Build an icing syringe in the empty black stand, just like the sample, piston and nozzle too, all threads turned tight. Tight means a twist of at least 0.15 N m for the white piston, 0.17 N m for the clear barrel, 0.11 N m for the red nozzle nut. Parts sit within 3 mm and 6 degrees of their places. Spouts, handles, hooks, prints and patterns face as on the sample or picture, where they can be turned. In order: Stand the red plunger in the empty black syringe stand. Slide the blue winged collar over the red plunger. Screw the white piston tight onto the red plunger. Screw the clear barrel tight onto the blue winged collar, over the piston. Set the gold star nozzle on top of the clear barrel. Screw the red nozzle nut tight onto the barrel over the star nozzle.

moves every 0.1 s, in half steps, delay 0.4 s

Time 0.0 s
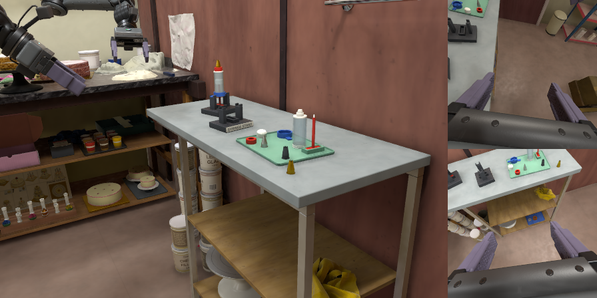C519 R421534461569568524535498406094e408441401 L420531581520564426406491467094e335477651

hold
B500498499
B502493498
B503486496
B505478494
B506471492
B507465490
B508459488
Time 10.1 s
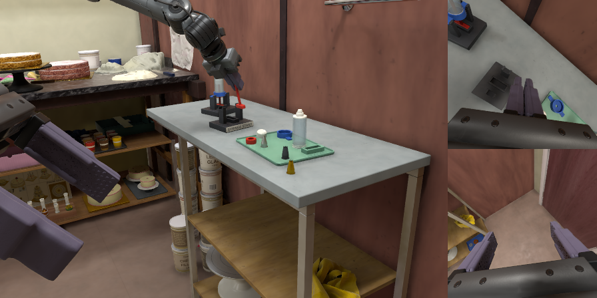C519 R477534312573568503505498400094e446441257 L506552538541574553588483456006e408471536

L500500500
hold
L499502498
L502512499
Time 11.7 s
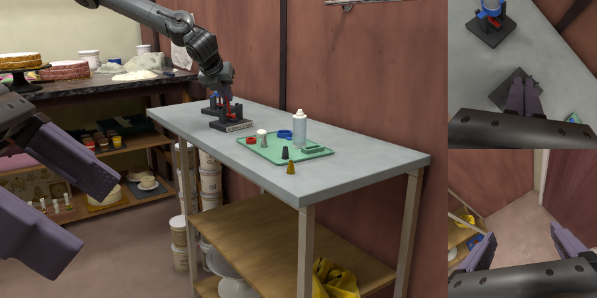C519 R477534312573568503505498400094e446441257 L502560544526579556595491469006e410479531

hold
hold
L500502500
L500502500500500500490
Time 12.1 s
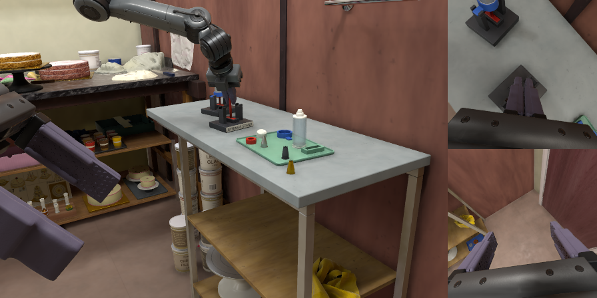C519 R477534312573568503505498400094e446441258 L504563545517583554595500469006e415485526

hold
L500500500502500499513
hold
hold
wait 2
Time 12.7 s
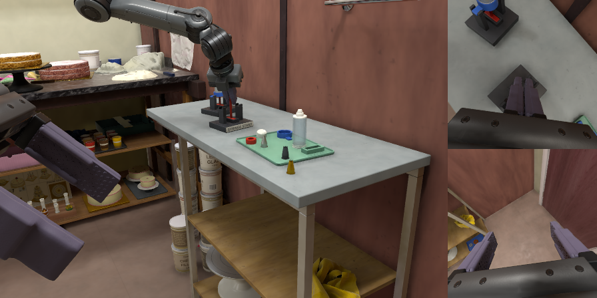C519 R477534312573568503505498400094e446441257 L504563545517583553595500469006e415485526

hold
hold
hold
hold
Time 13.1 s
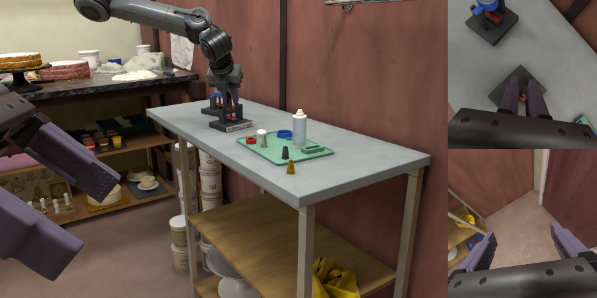C519 R477534312573568503505498400094e446441257 L504563545517583554595500469019e415485526

L500478500500502500500
L502456499e490508495
L513442502500506500500e495512491
L529442498498508501537e513512489
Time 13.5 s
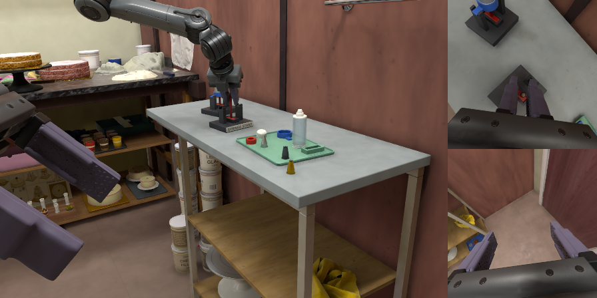C519 R477534312573568503505498400094e446441257 L504563545517582554595500469019e415485526

L563462491498512501500e544510487
L591488481500514500500
L602512458500514500500
L599528436500514500500
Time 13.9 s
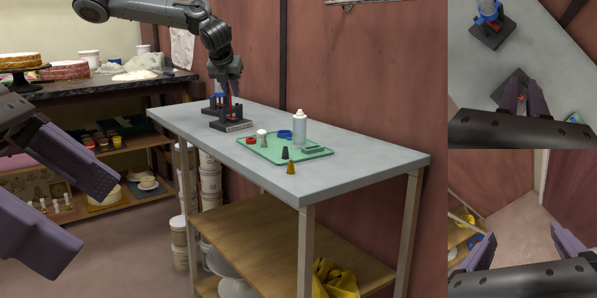C519 R477534312573568503505498400094e447441257 L506553545519583553594500466019e415486525

L583540414500516500500
L564546404500516500500
L546552401500516500500
L534554408500514500500
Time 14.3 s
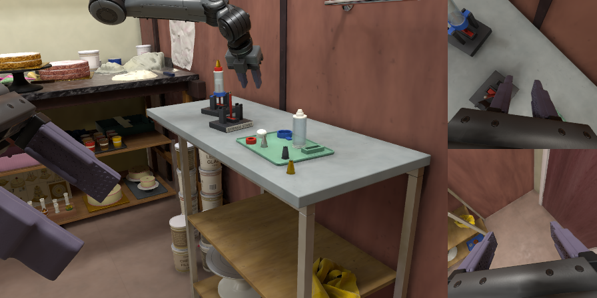C519 R477534312573568503505498400094e447441257 L525552538524583550590500457049e431487520

L523548431499512498500
L515536459499508498500
L507520483500504500500
L502506495500502500500
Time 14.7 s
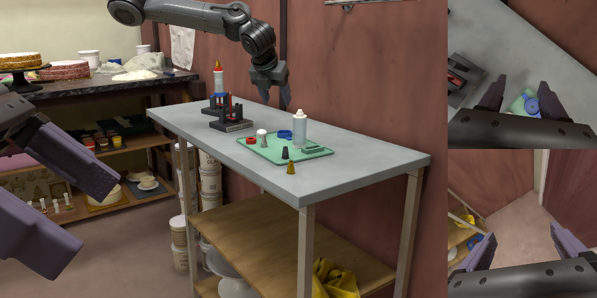C519 R477534312573568503505498400094e447441257 L539562518529583547584501446056e443489513

hold
hold
L498522501
L498540501
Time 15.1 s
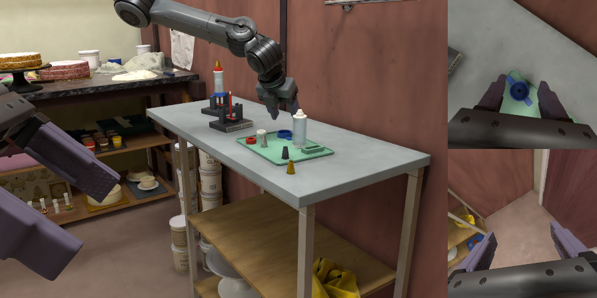C519 R477534312573568503505498400094e447441257 L542569510532583546582500442056e446490510

L498542501
L500532500
L501518502
L500506500
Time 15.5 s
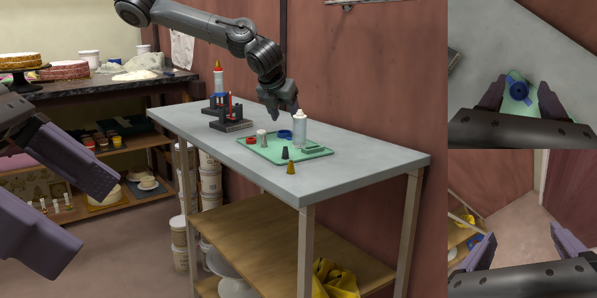C519 R477534312573568503505498400094e447441257 L542572510532583546582500442056e447490509

hold
L500500500500500500483
L500500500
hold
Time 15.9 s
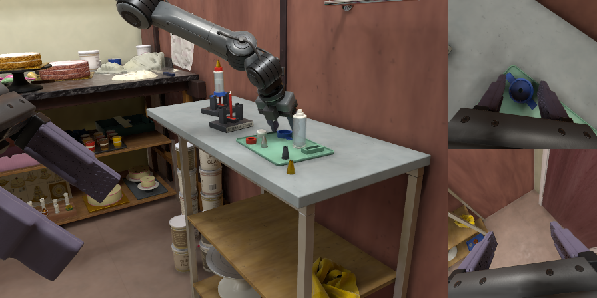C519 R477534312573568503505498400094e447441257 L542578510532583546582500442056e448490508

hold
hold
hold
L500500500500500500497
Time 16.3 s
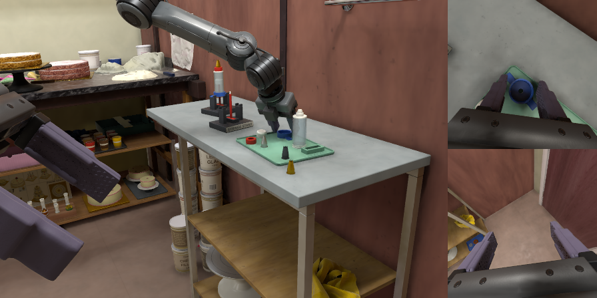C519 R477534312573568503505498400094e447441257 L542578510532583546582500442042e448490508

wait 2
L498478501500506500496
L495454504500516500500
L481434524500538500500
L462422538500564500500
L440424554500584500500
L425434560499594503500e390390605
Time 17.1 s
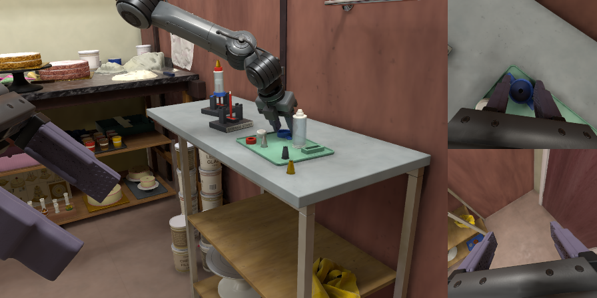C519 R477534311573568503505498400094e447441257 L541575510534583544579500439041e446489512

L418444562499594503500
L417448565498586501500
L413456568497566499500
L418468568497544499500
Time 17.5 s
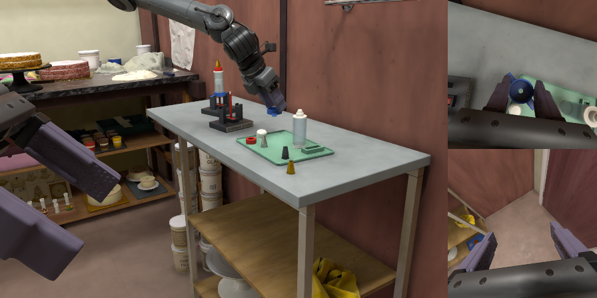C519 R477534312573568503505498400094e447441257 L532559519552583523539501408041e426470535

L436486554500524500505
L458500538
L481502519
L494500506
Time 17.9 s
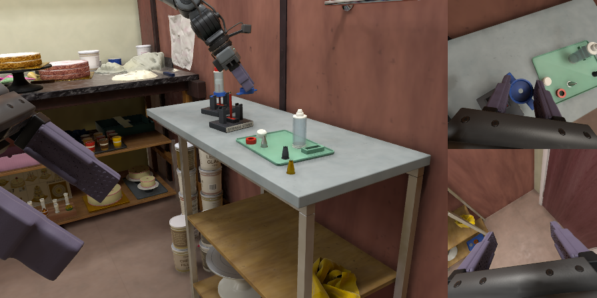C519 R477534312573568503505498400094e447441257 L515549531555583493488500401041e412453543

hold
L500502500
hold
hold
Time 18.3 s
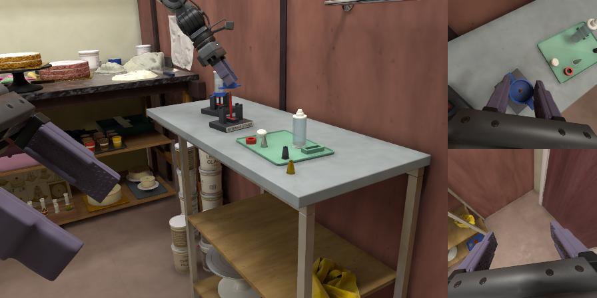C519 R477534312573568503505498400094e447441257 L505547540554583488477500403041e406446545

hold
L500508500
L502518499
L502530499
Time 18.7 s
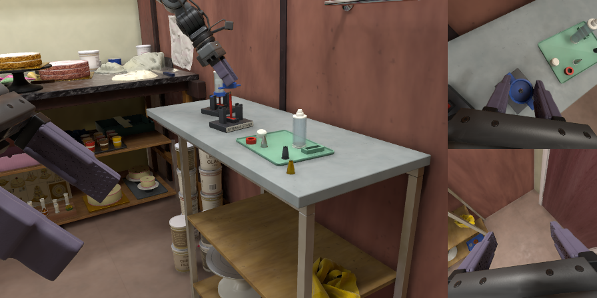C519 R477534312573568503505498400094e447441257 L505548540554583488478500403041e406446545

L500536500497500499500
L500540500492500494500
L499540503488500489500
L498530501486500490500
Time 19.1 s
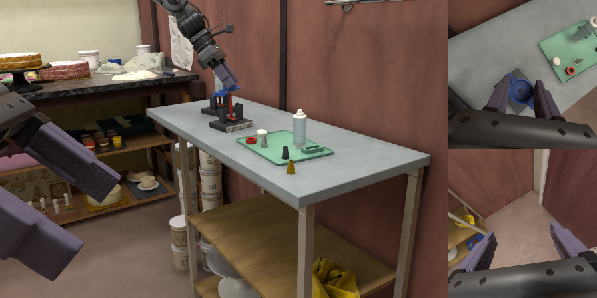C519 R477534312573568503505498400094e447441257 L505551540554583488478500403041e407448544

L498518501489500491500
L501512502494500494500
hold
L498504501501500502500
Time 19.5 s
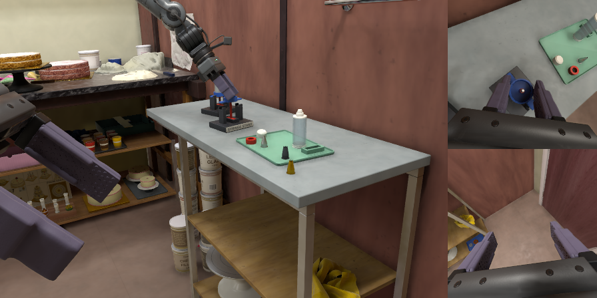C519 R477534312573568503505498400094e447441257 L505559540559578481477493403041e408454543

L497502503503500503500
L499502503511500507500
L500504500517500511500
L502508499515500512500
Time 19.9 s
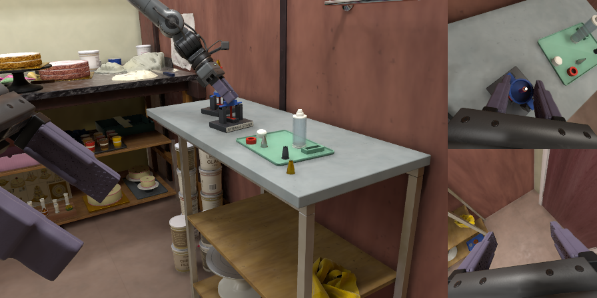C519 R477534312573568503505498400094e447441257 L505561541561577478477491403041e408456542

L501512497509500508500
L501508497
hold
hold
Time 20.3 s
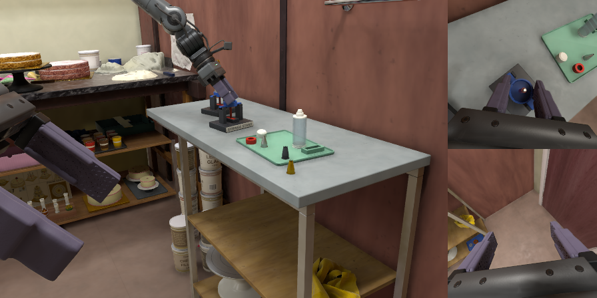C519 R477534311573568503505498400094e447441257 L505562541555582486477499403041e410455543

L502500499500500500514
hold
hold
hold
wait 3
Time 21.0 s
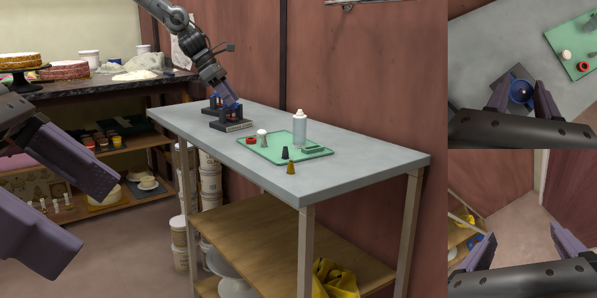C519 R477534312573568503505498400094e447441257 L505563540554583487477500403041e410456542

hold
L500484500501494502500
L504468501500484506500
L527474504501458515500
L549492500500432523486
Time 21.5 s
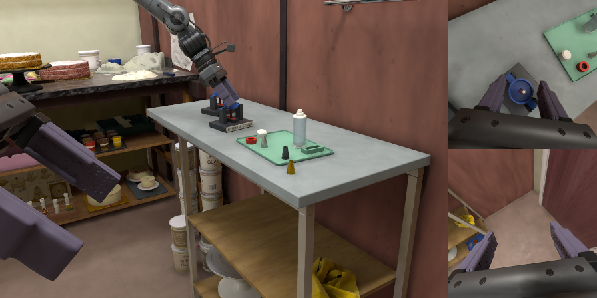C519 R477534312573568503505498400094e447441257 L505563540554583487477500403055e410456542

L571506478495414529500
L576516457491404530500
L564520429485402531500
L540526408481400530500
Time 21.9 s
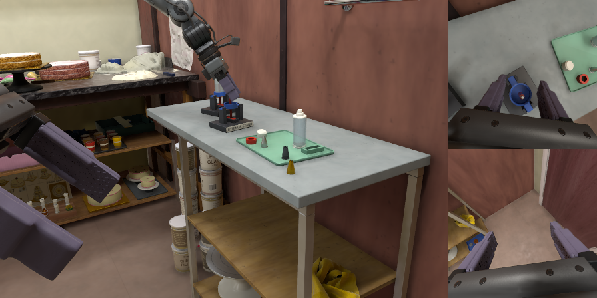C519 R477534312573568503505498400094e447441257 L511559541547588503508499400055e414457542

L517532397477402525500
L501536394473404520500
L497536417473416514500
L498530446479434507500
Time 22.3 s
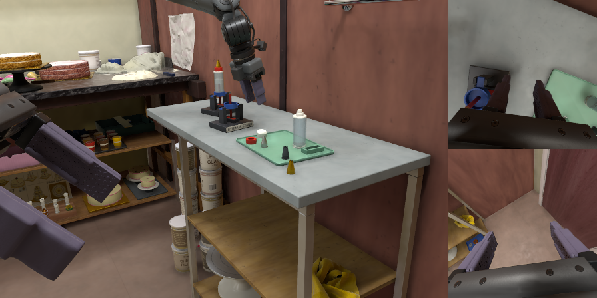C519 R477534312573568503505498400094e447441257 L524563527517597516573499432041e441474527

L499518473489462504500
hold
hold
hold
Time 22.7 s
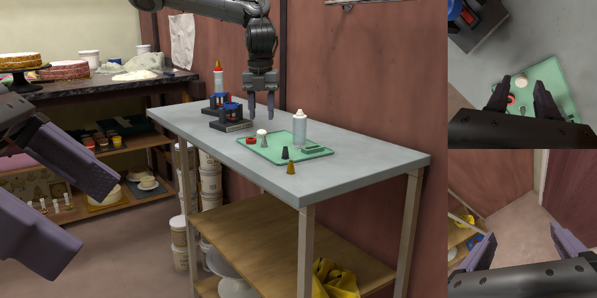C519 R477534311573568503505498400094e447441257 L524570509500600502599500488041e453481514

hold
L500500500
L500502500502494499500
L500506500506482500500
L500510500508474499500
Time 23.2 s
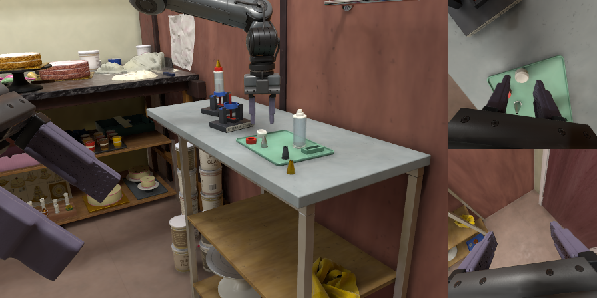C519 R477534312573568503505498400094e447441257 L524571508500600500600500493041e454482513

L502512499511470501500
L500512500513466502500
L500512500513464502500
L498516501512466504500
